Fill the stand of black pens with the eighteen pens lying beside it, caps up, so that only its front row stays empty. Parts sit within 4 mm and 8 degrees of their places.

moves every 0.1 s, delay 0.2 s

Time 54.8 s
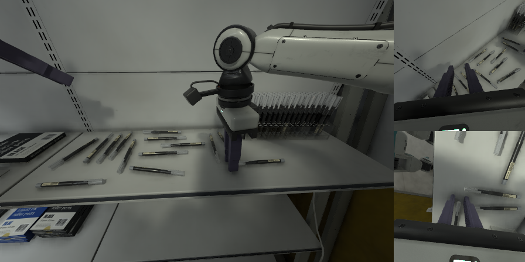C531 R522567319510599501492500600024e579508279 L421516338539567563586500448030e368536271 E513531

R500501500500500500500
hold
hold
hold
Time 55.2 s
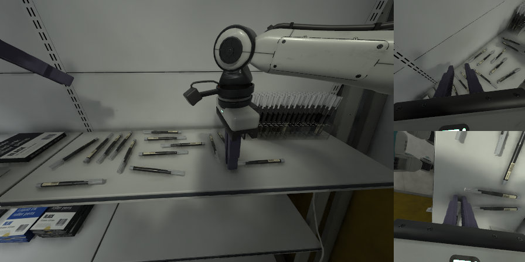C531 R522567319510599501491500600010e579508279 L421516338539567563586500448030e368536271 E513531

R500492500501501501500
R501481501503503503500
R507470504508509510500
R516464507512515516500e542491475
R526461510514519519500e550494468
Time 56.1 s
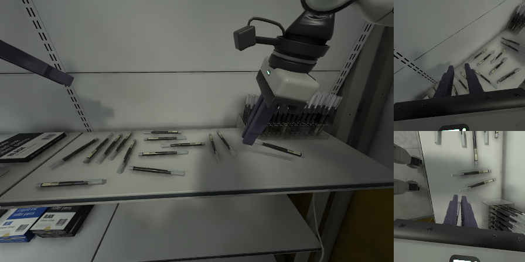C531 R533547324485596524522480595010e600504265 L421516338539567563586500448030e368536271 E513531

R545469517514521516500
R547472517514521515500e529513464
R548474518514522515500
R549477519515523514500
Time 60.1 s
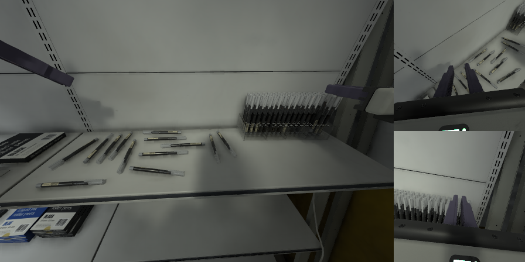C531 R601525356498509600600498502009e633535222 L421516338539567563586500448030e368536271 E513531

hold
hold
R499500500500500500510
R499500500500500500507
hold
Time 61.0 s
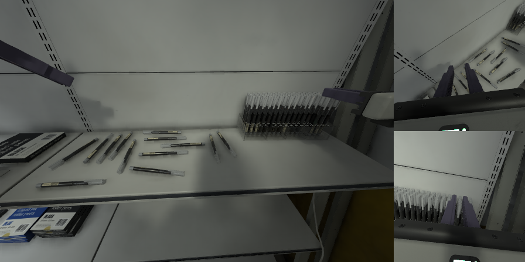C531 R600527356498509600600498502016e634536222 L421516338539567563586500448030e368536271 E513531

hold
R501498489
R499497478499500502500
R491498474492499513500
R482502475484498525508
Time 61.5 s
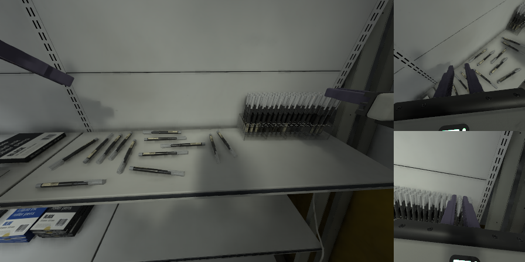C531 R601526353498509600600498502016e634536221 L421516338539567563586500448030e368536270 E513531

R469506477478497531500
R458509478475497532500
R450510480473497530500e495481522
R446510481472497528500e493478526
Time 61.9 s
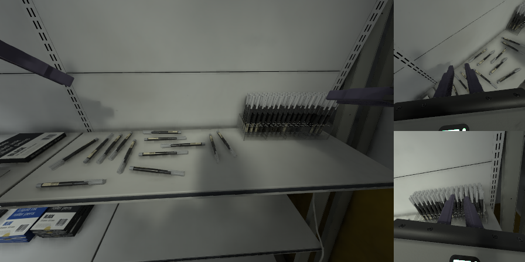C531 R591527342488532594593536500024e634534217 L421516338539567563586500448030e368536271 E513531

R444511481471498525500e491478530
R442512480470499523500e488478533
R440513480470501521500
R440513480470502519500
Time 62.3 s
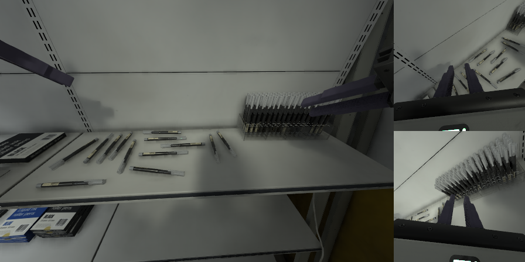C531 R567532333467559574572566480024e631526227 L421516338538567563586500448030e368537271 E513531

R439513481471503517500
R438514482471504515500e478485536
R438514482472506513500e475485535
R439515482472508512500e473487533
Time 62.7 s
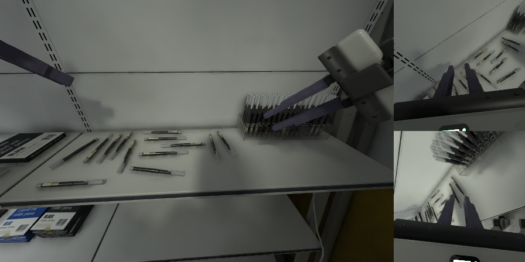C531 R540538324450574545551567446024e624517243 L421516338538567563586500448030e368536271 E513531

R439517483472511511500
R440517484473513510500
R442519485474516508500
R446521487474520507500e472493522
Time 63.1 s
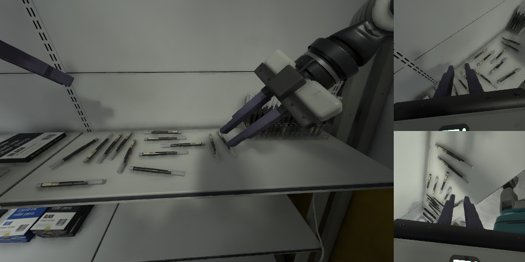C531 R513545317442579519531543415024e612511258 L421516338538567563586500448030e368536271 E513531

R456521490477522507500e478493514
R468520493482521506500e485494508
R483515497488516504500
R494509500493511503500
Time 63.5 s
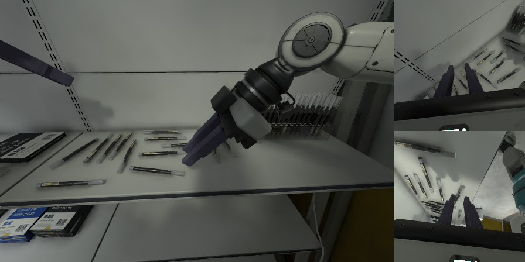C531 R491554311437578508500510400024e599508268 L421516338538567563586500448030e368536271 E513531

R499504500497506501500
R500501500
hold
hold
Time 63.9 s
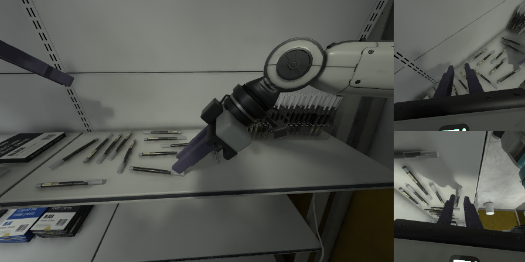C531 R488557311436577509486500401024e597507269 L421516338539567563586500448030e368536271 E513531

R502507500500501501500
R503514500500502501500
R502516500500502500500
R501514500
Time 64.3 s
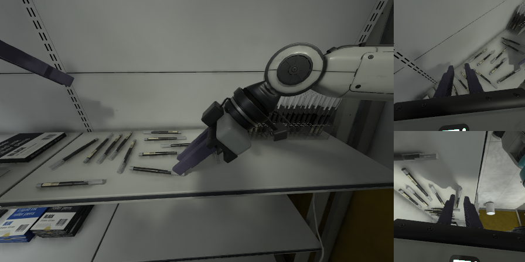C531 R488560311436576510485500401024e598507269 L421516338539567563586500448030e368536271 E513531

R500511500
R500507501
R500503500
hold
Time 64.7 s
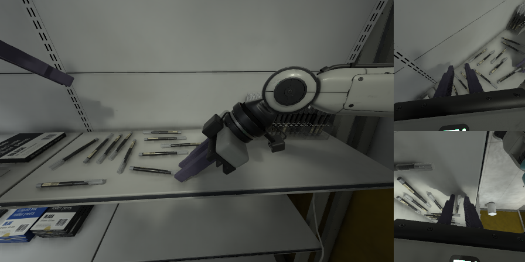C531 R489565311436576511483500401024e599509269 L421516338539567563586500448030e368536271 E513531

R500501500500500500476
hold
hold
hold
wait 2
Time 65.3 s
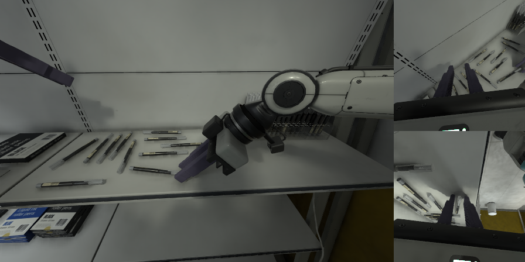C531 R489565311436576511483500401015e599509269 L421516338539567563586500448030e368536271 E513531

hold
hold
hold
R500491500500498499500
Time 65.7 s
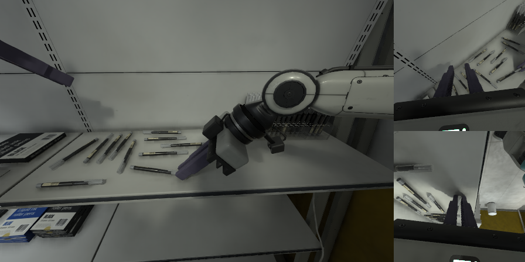C531 R489565311436576511483500401009e599509269 L421516338539567563586500448030e368536271 E513531

R501481500502495499500
R508471500507484496500
R517467501512473493500e496499502
R526466504515468491500
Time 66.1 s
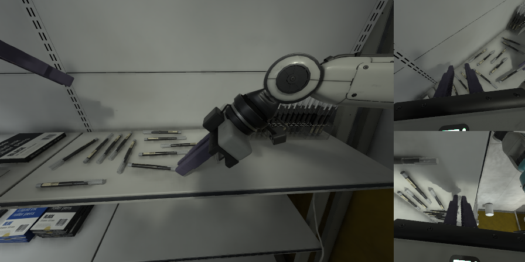C531 R490560311437577509490503401009e598509269 L421516338539567563586500448030e368536271 E513531

R533466506518468491500
R539468507520470490500
R544470509522472490500
R546472511523474489500e508490487
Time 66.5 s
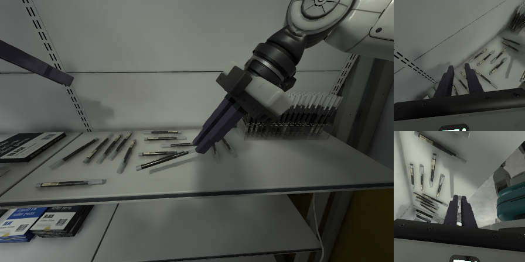C531 R502545313445584501537525411009e597508270 L421516338539567563586500448030e368536271 E513531

R548473513524476489500e512490484
R550473514526479488500e516493481
R552475515527482488500e520497478
R554477516528486487500e523499474
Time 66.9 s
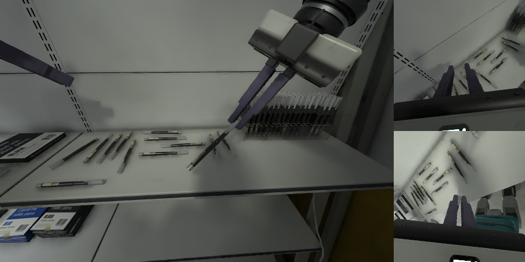C531 R522533318457589513571543445009e601505264 L421516338539567563586500448030e368537271 E513531

R555477517528489485500
R555479518528493482500
R556482519528498480500
R556485519526502477500
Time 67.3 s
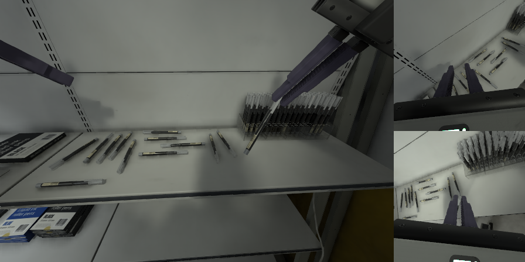C531 R546522325470585543589542480009e611505254 L421516338539567563586500448030e368536271 E513531

R556487519524506474500e513501477
R554492521520511470500e506497485
R549497523516513469500e499496497
R539504527511513471500e492495510
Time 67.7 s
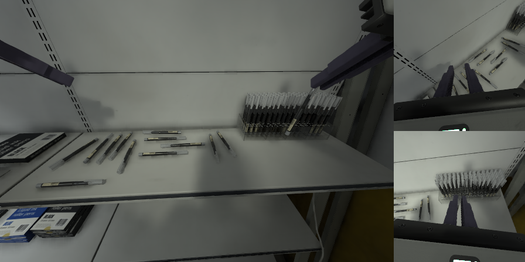C531 R571516333502568574598512486009e619508242 L421516338539567563586500448030e368537271 E513531

R528509529506512477500
R515510524503508486500
R506508516501504494500
R501505508
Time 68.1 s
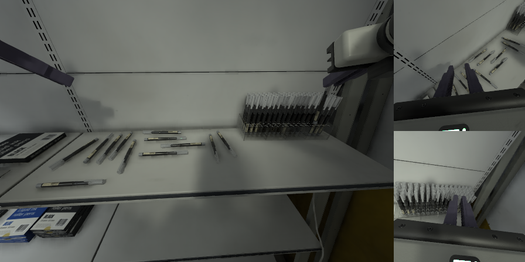C531 R586518345539549578592478469009e617506245 L421516338538567563586500448030e368536271 E513531

hold
hold
R500501500
hold
hold
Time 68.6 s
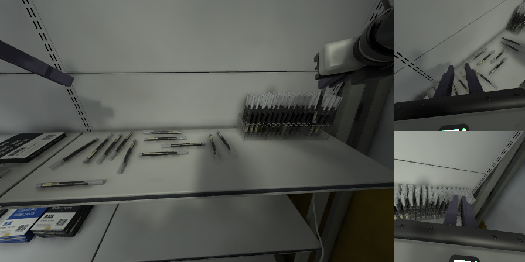C531 R587519348541547578591475467009e615506248 L421516338539567563586500448030e368536271 E513531

hold
R501502509498500500500
R502505516496500500500
R502506513
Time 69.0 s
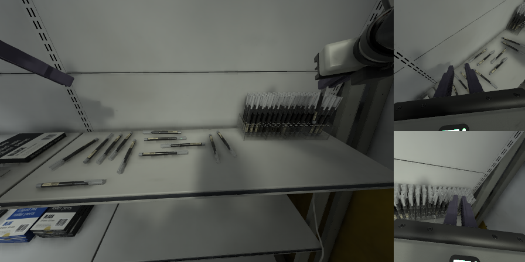C531 R587520348541548578591475467009e615506248 L421516338539567563586500448030e368536271 E513531

R500505504
R499503499
R498502499
R500501500498500503500
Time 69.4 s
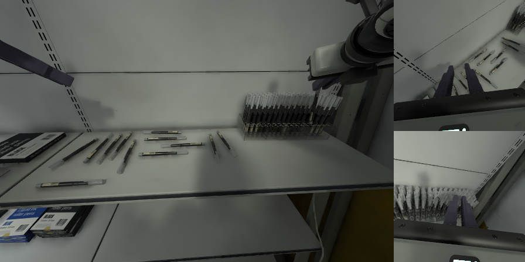C531 R588522352541550576591474468009e613506252 L421516338539567563586500448030e368536271 E513531

R503500501497499506500
R512500504497499511500
R518501506496500515500
R519505505496500516500e507506494
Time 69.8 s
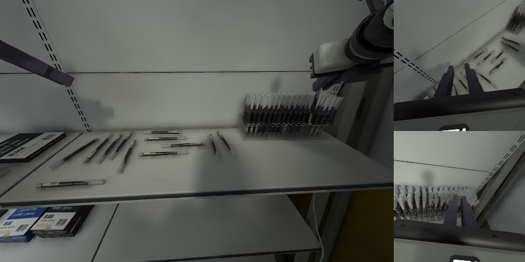C531 R589522353538555575593479469009e614507251 L421516338539567563586500448030e368536271 E513531

R516508504497500513500
R509512502498500508500
R503515500
R499515500
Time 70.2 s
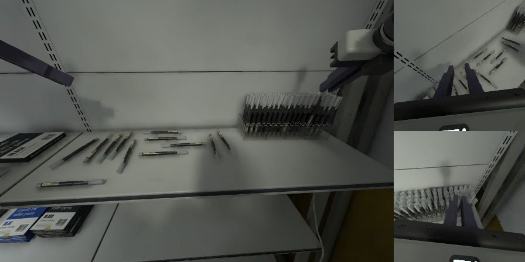C531 R596525355525566571595498469009e617510249 L421516338539567563586500448030e368536271 E513531

R499513499
R500508499
hold
hold
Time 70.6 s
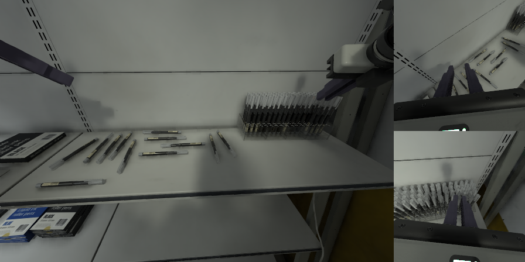C531 R596531355524566571595498469009e619513248 L421516338539567563586500448030e368536271 E513531

R500500500500500500510
R500500500500500500507
hold
hold
hold
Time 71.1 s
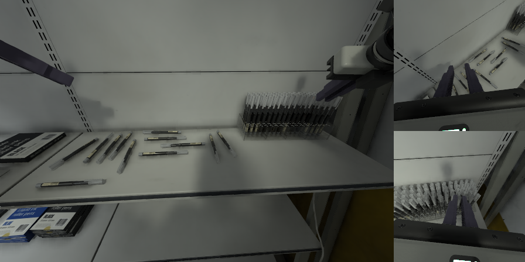C531 R596531355524566571595498469020e619513248 L421516338539567563586500448030e368536271 E513531

hold
hold
hold
R497493493
